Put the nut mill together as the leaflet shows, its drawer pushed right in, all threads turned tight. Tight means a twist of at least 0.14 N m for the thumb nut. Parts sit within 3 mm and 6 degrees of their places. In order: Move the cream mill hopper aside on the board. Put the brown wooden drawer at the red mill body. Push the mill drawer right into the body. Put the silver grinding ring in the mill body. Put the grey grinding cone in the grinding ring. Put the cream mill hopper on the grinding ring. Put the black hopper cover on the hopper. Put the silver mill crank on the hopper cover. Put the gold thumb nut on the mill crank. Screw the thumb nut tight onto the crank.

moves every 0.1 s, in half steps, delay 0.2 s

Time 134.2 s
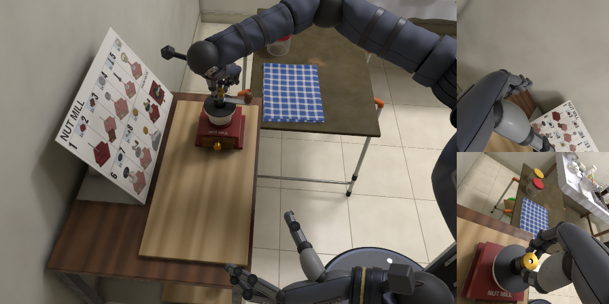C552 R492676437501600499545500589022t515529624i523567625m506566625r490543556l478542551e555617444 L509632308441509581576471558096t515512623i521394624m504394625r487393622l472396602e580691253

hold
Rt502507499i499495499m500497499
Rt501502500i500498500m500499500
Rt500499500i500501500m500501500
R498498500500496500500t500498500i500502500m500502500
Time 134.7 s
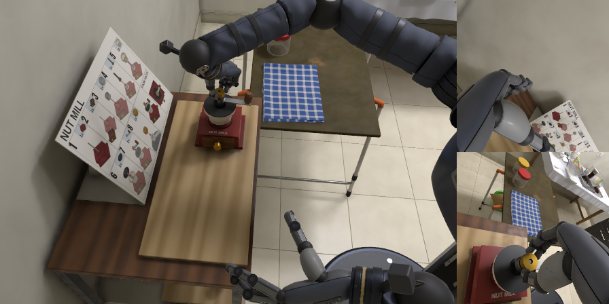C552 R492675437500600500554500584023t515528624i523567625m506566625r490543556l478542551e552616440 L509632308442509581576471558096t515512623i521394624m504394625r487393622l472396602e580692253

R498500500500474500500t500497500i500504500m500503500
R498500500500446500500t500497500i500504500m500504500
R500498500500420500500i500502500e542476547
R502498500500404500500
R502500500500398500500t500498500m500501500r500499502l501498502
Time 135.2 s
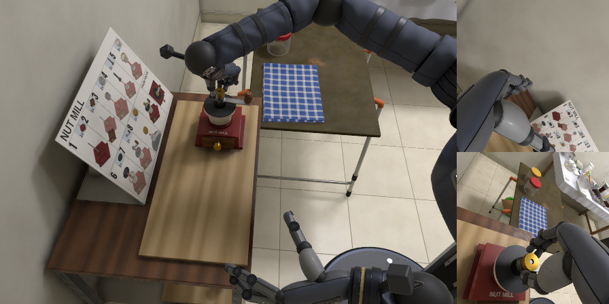C552 R491675437500600500536500593030t515525624i523571625m506570625r490543556l478542551e555614443 L509632308442509581576471558096t515512623i521394624m504394625r487393622l472396602e580692253

R502500500498396500500t500498500r500498506l500499503e569502568
R502500500498394500500t500498500r500499505l501498505
R502500500500394500500t500498500m501501500r500499503l500499504
R502498502500396500500r500500502e578524554
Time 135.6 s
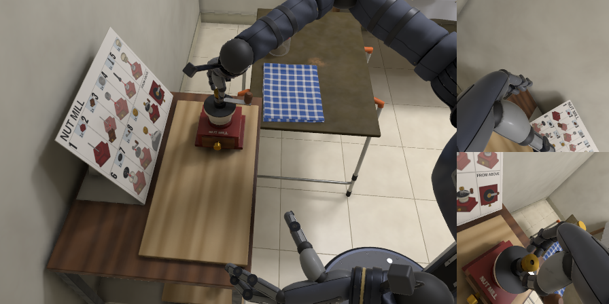C552 R491675437501600500461500592034t515523624i523572625m506571625r490542559l478541553e568612457 L509632308442509581576471558096t515512623i521394624m504394625r487393622l472396602e580692253

R500498502498398500500r500500502l500500502
R500500500498406502500r500500502
R500500502498414502500r500500502l500500502
R500500502498420500500r500500502e522510511
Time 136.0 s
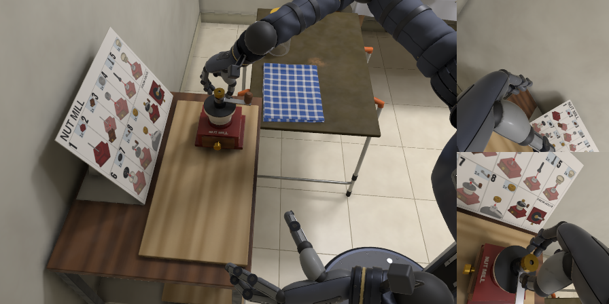C552 R492675436501600501407501536036t515522624i523572625m507572625r490541563l478540557e584617468 L509632308442509581576471558096t515512623i521394624m504394625r487393622l472396602e580692253

R498498502498424500500
R498498502498424500500r500499501l501500501
R498500502498424500500r500499501e481520494
R498500502500420500500l501499501e470532490
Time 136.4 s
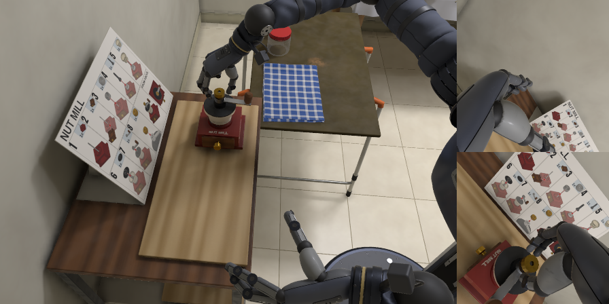C552 R492675436500600501403500475036t515521624i523572625m507572625r490541565l478540559e589620471 L509632308442509581576471558096t515512623i521394624m504394625r487393622l472396602e580691253

R500502502500416500500
R500502500500408500500
R500498498500400500500
R500500498500394500500
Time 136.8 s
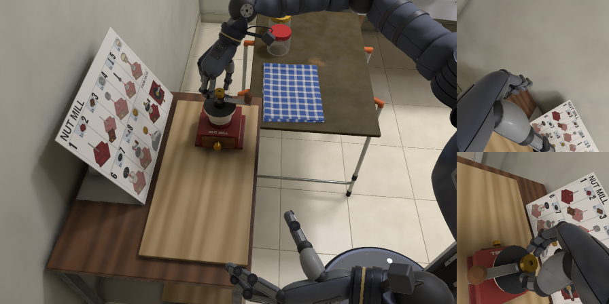C552 R492675437500600500435500424036t515521624i523572625m507572625r490540566l479539560e583625469 L509632308442509581576471558096t515512623i521394624m504394625r487393622l472396602e581691253

R500500500500396500500t500504500i500496500m500496500
R500500500502412498500t500508500i501492500m500492500
R500498500502432498500t501505499i500498499m500498499r500500499l500500499
R502498500502462500500t500501500i500497500m500498500r499500500
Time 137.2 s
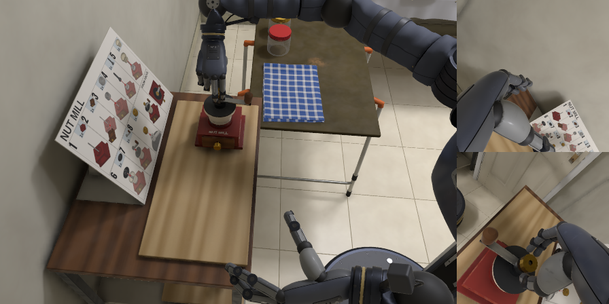C552 R492675437499600499506499400034t515522624i523571625m507571625r490540566l479539560e564627456 L509632308441509581576471558096t515512623i521394624m504394625r487393622l472396602e581691253

R502500500502486500500t500498500i500495500m500496500
Ri500496500m500496500r500500501
R500500500502504500500i500496500m500496500
R498500500502528500500t500507499i499497499m500498499r500501499e528492531
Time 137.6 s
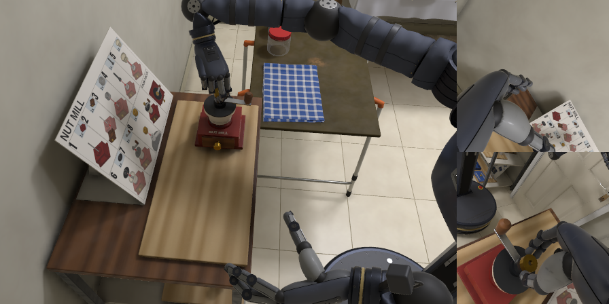C552 R492675437499600499538499407026t516525624i524565625m507566625r490540566l479539559e555628446 L509632308442509581576471558096t515512623i521394624m504394625r487393622l472396602e580691253

R498500502502554500500t501515497i499494498m499495498r500500497l500501498
R501500504500580500500t501520495i499492497m499494497l501500497
R502498502500598500500t502517495i499491497m499493497r500500497l501501497
R502498500500606500500t502517495i498489497m500492497r500500497l501501498e600492574
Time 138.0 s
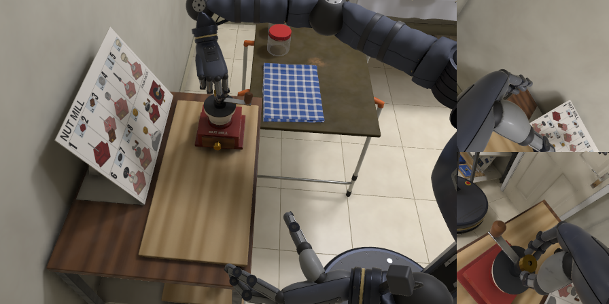C552 R492675437500600500518500402023t515526624i524564625m506564625r490540565l479539559e560627452 L509632307442509581576471558096t515512623i521394624m504394625r487393622l472396602e581692253

R500498500500606502500r500500497l500500498
R502498498498596502500t504517496r500500497l500500498
R502498498498586502500r500500497l500500498
R500498500500582502500
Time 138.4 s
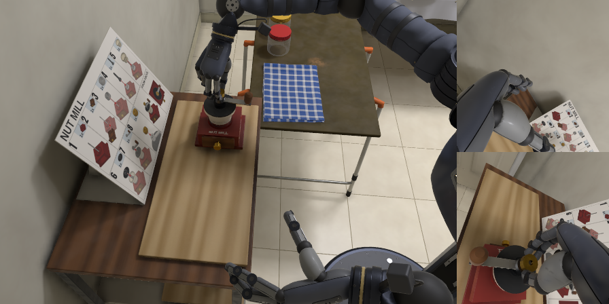C552 R492675437501600501445501417021t514527624i524564625m506564625r490540561l479540555e580626467 L509632308442509581576471558096t515512623i521394624m504394625r487393622l472396602e580692253

R500498498500580502500r500501498l500501498
R502498498500580502500
R502500498500580500500e498488498
R500500498502582500500t505517495r500501499l500501499
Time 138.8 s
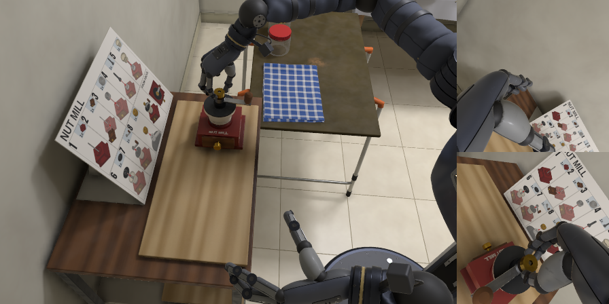C552 R492675437500600500406500465021t514527624i524563625m506564625r490540558l479540553e589625472 L509632308442509581576471558096t515512623i521394624m504394625r487393622l472396602e580692253

R499498496502588500500
R499500496502596500500
R499500496502604500500t505517495r499501499
R499498496502606500500
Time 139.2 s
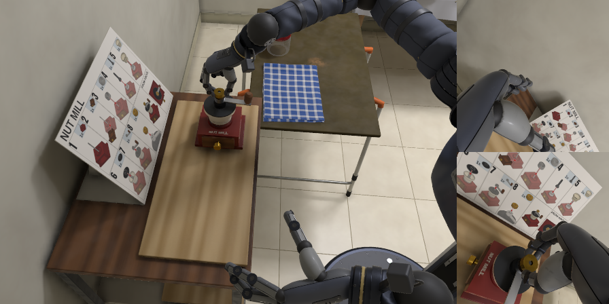C552 R492675437500600499404500527021t514528624i524564626m506564625r490541557l478542551e586623470 L509632308442509581576471558096t515512623i521394624m504394625r487393622l472396602e580692253

R498500496502606500500e418488442
R498500496502606498500
R498498496502606498500e422490429
R498500496502606498500e430484426
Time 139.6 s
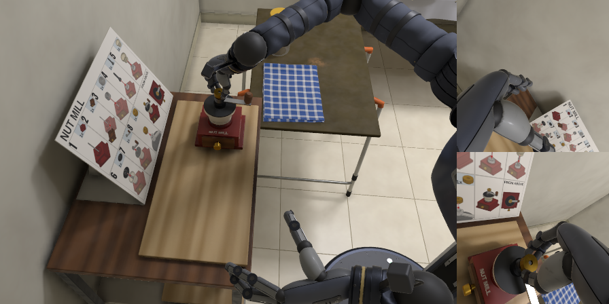C552 R492675437499600499452501588021t514528624i524564626m506564625r490542556l478542551e571621461 L509632308442509581576471558096t515512623i521394624m504394625r487393622l472396602e580692253

R498500496502602498500e442470425
R498498496502586500500e453468431
R498498498502562500500
R498498498500532500500e483494474
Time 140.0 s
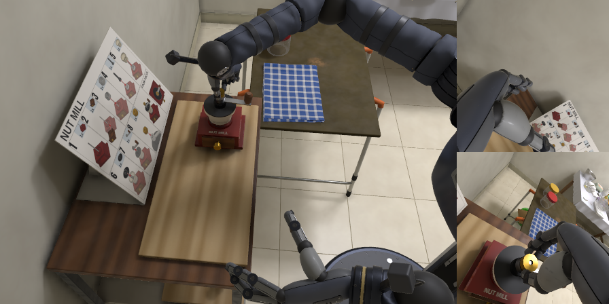C552 R492676437500600499528501596021t515528624i524564626m506564625r490542556l478542551e557617446 L509632308441509581576471558096t515512623i521394624m504394625r487393622l472396602e580692253

Rt505517495i498488496r500501499
R498498498500502500500
hold
Rt503511497i498492497m500495498
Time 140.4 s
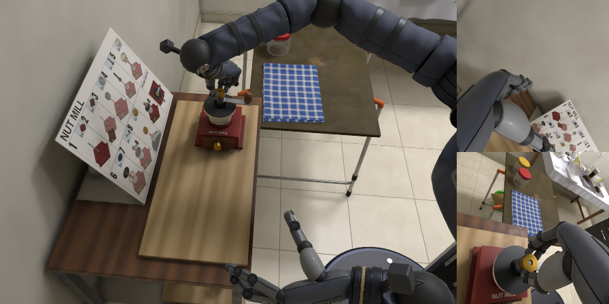C552 R492675437500600500554500584021t515528624i524564626m506564625r490542556l478542551e553615440 L509632308442509581576471558096t515512623i521394624m504394625r487393622l472396602e580691253

Rt501503500i499498500m500499500
Rt500499500i500501500m500501500
Rt500498500i500502500m500502500
R498500498500492500500t500496500i500503500m500503500
R498500498500468500500t500495500i500506500m500505500r500499501l500500501
R498498500500442500500i499506500m500506500r500498504l501498503
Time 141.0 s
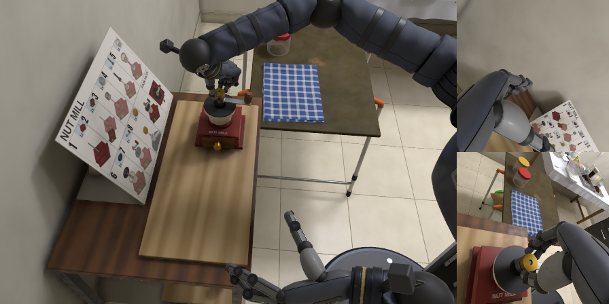C552 R492675437500600500555500584025t515526624i524566626m506566625r490543556l478542551e552615440 L509632308442509581576471558096t515512623i521394624m504394625r487393622l472396602e580692253

R500498502500418500500l501497504
R502500502500402500500i500501500m500502500r500499507l501498505e554484560
R502500500500398500500m500499500l500499504
R502498498500398500500m500499500r500500504l500500503
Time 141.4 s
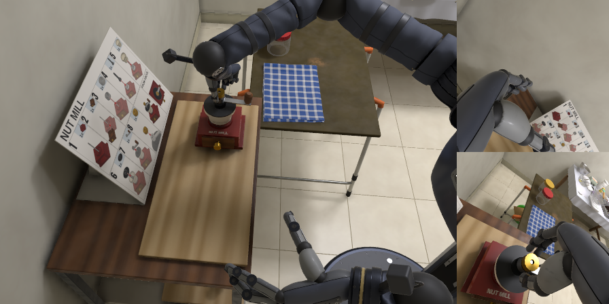C552 R491675437500600500517500599036t515522624i524573626m506573625r490541559l479540554e558613447 L509632308442509581576471558096t515512623i521394624m504394625r487393622l472396602e580692253

R502500500500396500500r500500502e575510565
R502500500500396500500r500500502l501500502
R502500500498398500500
R500500502498400500500l500500501
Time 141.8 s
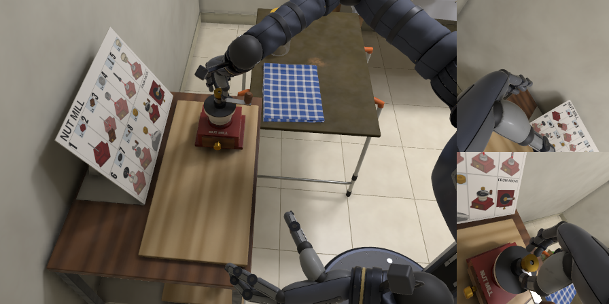C552 R491675437501600500442500581036t515521624i524573626m506572625r490540565l478539558e573613461 L509632308442509581576471558096t515512623i521394624m504394625r487393622l472396602e580691253

R500500502498406502500e554522531
R500500502498414502500
R500498502498420500500
R498498502498426500500
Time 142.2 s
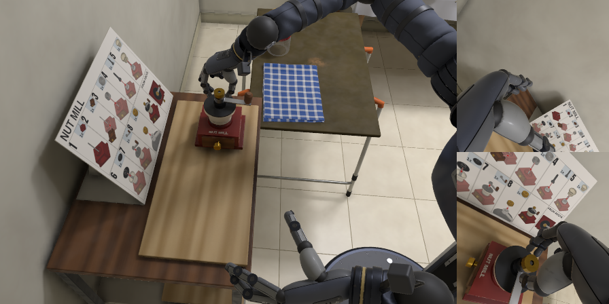C552 R492675436501600501402500519036t515521624i524573626m506572625r490540566l478539560e587618470 L509632308442509581576471558096t515512623i521394624m504394625r487393622l472396602e581691253

R498500502498426500500
R498500502500424500500
R500500502500422500500e470528490
R500500502500416500500
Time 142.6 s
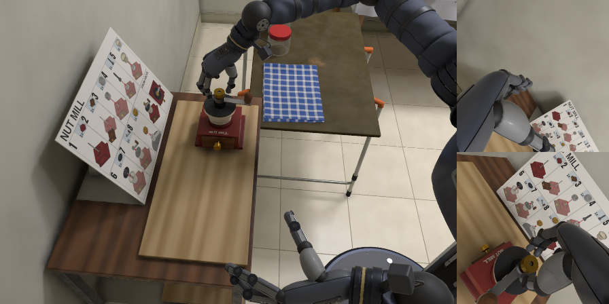C552 R492675437500600500408500461036t515521624i524573626m506572625r490540566l478539560e589621471 L509632308442509581576471558096t515512623i521394624m504394625r487393622l472396602e581691253

R500504502500406500500
R498500500500398500500
R500500498500396500500
R500500498500402500500t500507500i500493499m500493500
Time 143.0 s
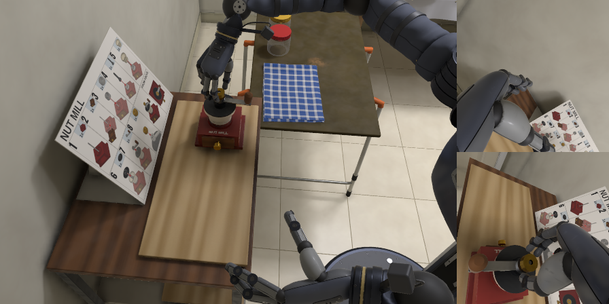C552 R492675437500600500450500414036t515521624i524573626m506572625r490540566l478539560e579626467 L509632308442509581576471558096t515512623i521394624m504394625r487393622l472396602e580691253

R500500498500418498500t500510500m500490500
R500498500502442498500t500505500i499494500m500495500
R500498500502470500500t500499500i499495500m500495500
Rt499501499i500498500m500499499
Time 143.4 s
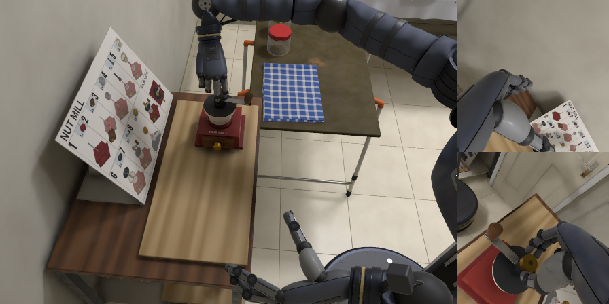C552 R492675437500600499519499402026t515526625i524567625m506566626r490540566l478539560e560628452 L509632308441509581576471558096t515512623i521394624m504394625r487393622l472396602e580691253

Rt500509498m500496498r500500499l501500499
R500500502502510500500t501517496i499496499m500494498r500500497l501500497
R500500502502534500500t501522494i499493498m500491497
R502500500502560500500t501520494i499492497r500500497l501500497e558492561
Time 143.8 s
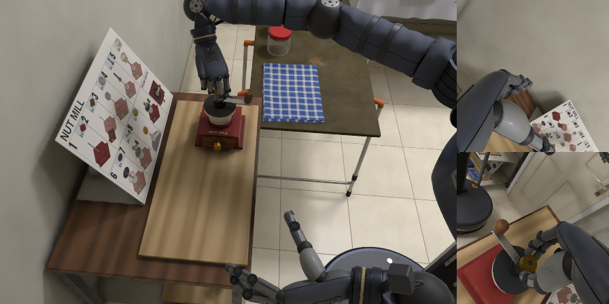C552 R492675437500600499532499405025t515525624i524565625m506564625r490540566l479539559e557628448 L509632308442509581576471558096t515512623i521394624m504394625r487393622l472396602e580691253

R502500500500584500500m500490496r500500497l501501497
R502500500500598500500
R500498500500602500500t503519494r500500497l500500498
R500498498500598502500m499489496l500500498
